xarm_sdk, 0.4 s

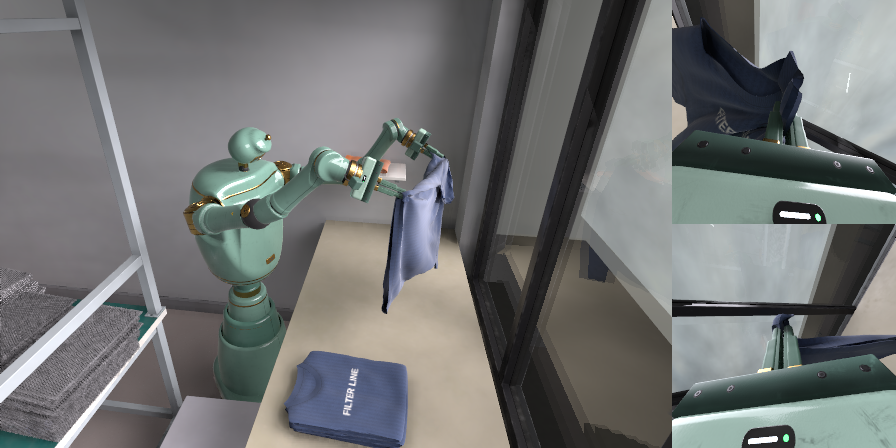R 743 -187 1458, 84 39 -37, -16 -46 -87, 3. L 709 378 1386, 90 8 -42, 41 9 91, 5. Base. Camera 1039 -1123 1877, -41 78 -47, 89 46 1
right.set_servo_cartesian([743.1, -186.9, 1458.3, -112.7, -19.2, -57.1])
right.set_gripper_position(21)
left.set_servo_cartesian([708.5, 378.1, 1385.9, 114.8, 2.6, 96.3])
left.set_gripper_position(42)
base.move(0.0, 0.0, 0.0)

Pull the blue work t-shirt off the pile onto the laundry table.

right.set_servo_cartesian([743.9, -187.7, 1458.0, -112.6, -19.2, -57.1])
right.set_gripper_position(14)
left.set_servo_cartesian([709.4, 377.7, 1385.6, 114.9, 2.6, 96.4])
left.set_gripper_position(36)
base.move(-21.2, -16.2, 7.5)
